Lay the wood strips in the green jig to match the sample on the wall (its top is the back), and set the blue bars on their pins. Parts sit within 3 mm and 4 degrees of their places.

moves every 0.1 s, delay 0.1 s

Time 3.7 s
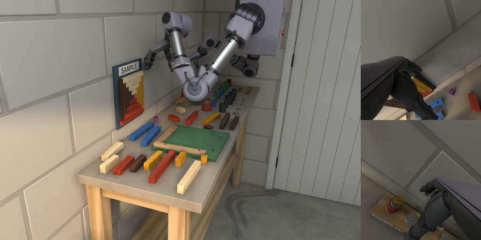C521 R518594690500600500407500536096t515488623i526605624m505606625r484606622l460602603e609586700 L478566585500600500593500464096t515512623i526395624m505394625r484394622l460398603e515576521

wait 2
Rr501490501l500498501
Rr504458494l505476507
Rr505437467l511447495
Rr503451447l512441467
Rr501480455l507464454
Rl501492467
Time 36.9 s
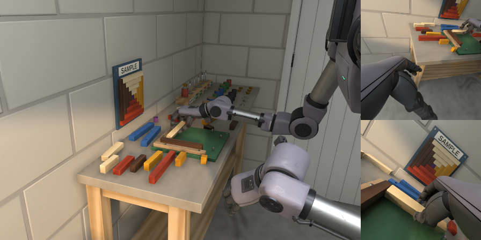C521 R498624546455588517417452529017t515530624i522562625m505562625r488543556l472540551e609593489 L549614414540575552591472471096t515512623i526395624m505394625r484394622l460398603e613585329

hold
hold
hold
R499500499
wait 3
R499501500t501510497i500495498m500495498
R499503499500499500500t500503499i500498499m500498499
R499502499t500499500i500501500m500501500
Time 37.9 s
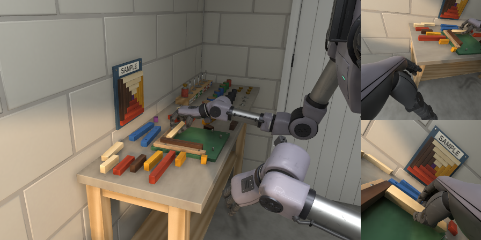C521 R498624546455588516417452529018t515529624i522562625m505562625r488543556l472540551e608593489 L549614414540575552591472471096t515512623i526395624m505394625r484394622l460398603e613585329

R500499500
R499497500i500501500m500501500
R499497501500500501500t500499500i500501500m500501500
R496499501500500502500t500497500i500504500m500504500
R493501503501500503500t500494500i501508500m500507500r500498504l500499504
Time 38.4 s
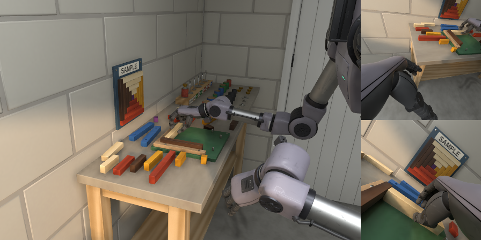C521 R497624546454587516418451529023t515527624i522564625m505564625r488543556l472540551e608593489 L549614414540575552591471471096t515512623i526395624m505394625r484394622l460398603e613585329

R490502503502500504500m500507500r500497506
R491502503502500504500r500498507l500499505
R493501502501500503500r500499506l500499504
R496500502500500502500l500499504
hold
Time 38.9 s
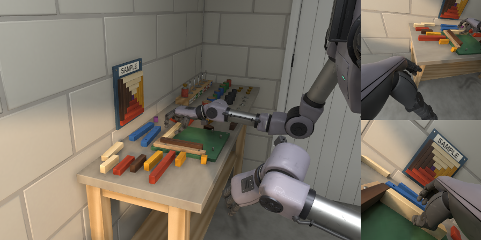C521 R493624548449584518420446528036t515521625i523571625m505571625r489540565l473538558e605592489 L549614414540575552591472471096t515512623i526395624m505394625r484394622l460398603e613585329

R499501501t500502500
hold
hold
R502498499t500501499i500502500m500502500
R506495498t500500499i500503500m500503500
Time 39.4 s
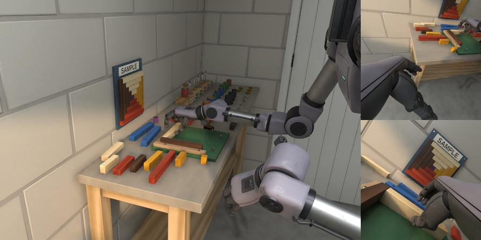C521 R493624548449584518420446528037t515521625i523572625m505572625r489540566l473538559e605592489 L549614414540575552591472471096t515512623i526395624m505394625r484394622l460398603e613585329

R509487501499500499500
R514481506499500497500t500498500
R527483517498500494500
R543491526497500491500
R551496531496501490500
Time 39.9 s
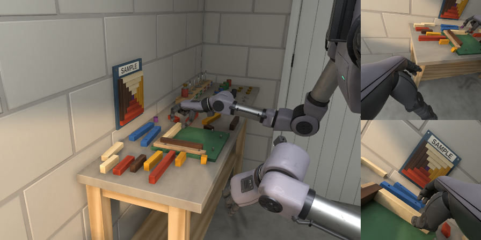C521 R505618553456588516417453529040t515520624i523574625m505574625r489540566l473538559e616591497 L549614414540575552591471471096t515512623i526395624m505394625r484394622l460398603e613585329

R553498532496501489500
R551499530496501489500
R551499530496501488500
R552499532496501488500
R552499532496500489500
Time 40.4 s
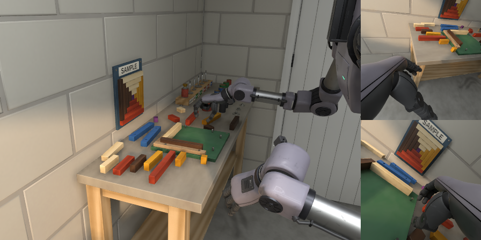C521 R533617569475596510410473534040t515519624i523574625m505574625r489540566l473538559e639576518 L549614414540575552591471470096t515512623i526395624m505394625r484394622l460398603e613585329

R553500532496500489500
R552500531495501489500
R553500532495501488500
R550500530496501489500
R539505524497501491500
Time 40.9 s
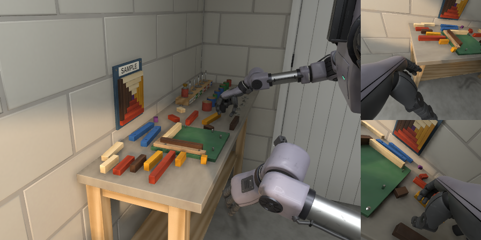C521 R561617584494600502407493536040t515519624i523574625m505574625r489540566l473538559e654546536 L549614414540575552591471470096t515512623i526395624m505394625r484394622l460398603e613585329

R529512517498501494500
R515515508498500497500
R507514503
R501509501500500499500
hold
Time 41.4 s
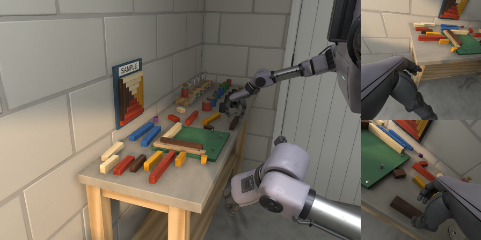C521 R569623589500600500407500537040t515519624i523574625m505574625r489540566l473538559e654545537 L549614414540575552591472471096t515512623i526395624m505394625r484394622l460398603e613585329

hold
hold
R500505500t500501500i500499500m500499500
R501510500t500505500i500495500m500495500
R501513500
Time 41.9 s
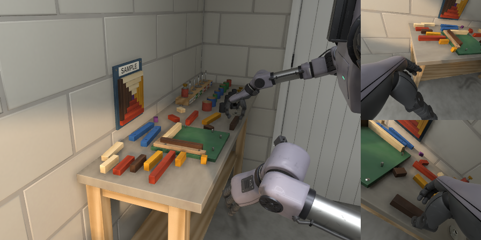C521 R569626589500600500407500537037t515521624i523572625m505573625r489540566l473538559e653549535 L549614414540575552591472471096t515512623i526395624m505394625r484394622l460398603e613585329

R500513500i500495500m500495500
R499509500t500503500i500495500m500495500
Ri500496500m500495500
Rt500503500i500495500m500495500
Rt500503500i500495500m500495500
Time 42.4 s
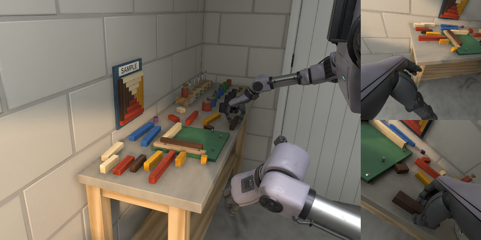C521 R569629589500600500407500537024t515526624i522565625m505564625r489540566l473538559e652553533 L549614414540575552591472471096t515512623i526395624m505394625r484394622l460398603e613585329

Rt500503500i500495500m500495500
Rt500503500i500495500m500495500
Rt500502500i500499500m500499500
Rt501507499i500498499m500498499r500500499l500500499
Rt501512497i500496498m500496497r500500497l500500497
Rt501513496i500494498m500495497
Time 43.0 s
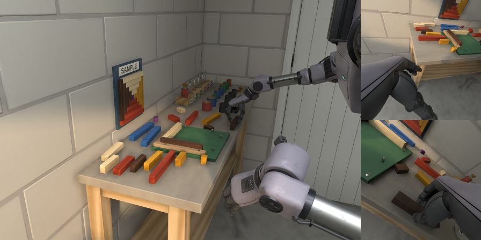C521 R569629589500600500407500537018t515528624i522561625m505561625r489540564l473538558e652553533 L549614414540575552591472471096t515512623i526395624m505394625r484394622l460398603e613585329

R500498500t501513496i499493498m500493497r500500497l500500498
R499489499500499500500i499492498r500500497l500500498
R497479497501497501500t501512497l500500498
R491472489501489504500r500500497l500500498
R485473480501482506500
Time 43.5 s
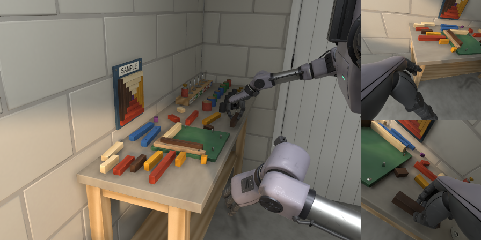C521 R568622587498600501405498531017t515528624i522561625m505560625r489540560l473538554e654543537 L549614414540575552591471471096t515512623i526395624m505394625r484394622l460398603e613585329

R482480475501478508500t501513497r500501497l500501498
R481490474501476508500
R481496474500476509500
R480498474499476509500m500494498r500501499l500501499
R480498475498476509500
